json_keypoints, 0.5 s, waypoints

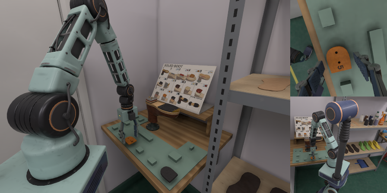R 386 -108 830, 1 -1 -100, 71 -71 1, 74. Base. Camera -234 -275 1284, 94 11 -32, 10 -99 -4
{"arm": {"points": [385.7, -107.4, 949.7, 353.3, -75.1, 829.3, 419.4, -141.5, 830.2]}, "base": [0.0, 0.0, 0.000]}

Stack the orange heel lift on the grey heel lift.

{"arm": {"points": [385.5, -107.4, 943.7, 362.8, -84.7, 823.4, 409.8, -131.9, 824.1]}}
